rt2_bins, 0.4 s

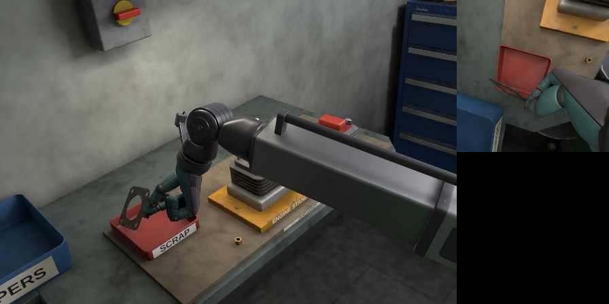R 746 483 109, 26 87 -41, 2 -43 -90, 0, tips 16 42 122, 17 52 120, 7 33 71, -8 29 64, -17 31 56. Base. Camera 30 644 658, 77 -37 -52, -49 -86 -11

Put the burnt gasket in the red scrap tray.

0 129 128 110 126 129 128 255 122 95 150 121 156 146 128 129 129 128 128 129 128 128 128 128 128 128
